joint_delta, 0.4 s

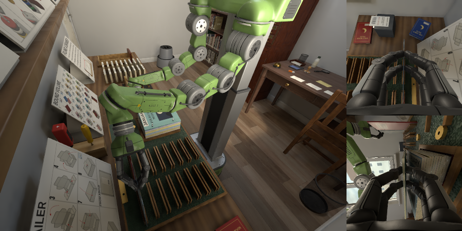R joints 5 -10 55 36 119 -115 118, 491 16 115, 0 99 -14, 0 -14 -99, 0, tips 18 -7 146, 18 7 146, -18 7 146, -18 -7 146. L joints 12 39 30 43 96 123 -66, 645 484 234, 1 67 -74, 100 -1 0, 0, tips 18 6 147, 18 -6 147, -18 -8 146, -18 6 147. Torso joints 726. Base. Camera 655 717 695, -33 -67 -66, -91 40 5

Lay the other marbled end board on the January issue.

R497488517513478504516500t500524485i500467478m500467479r500533478 L500499501501500501499500t500496498i500505497m500505499r500495498 B500500500
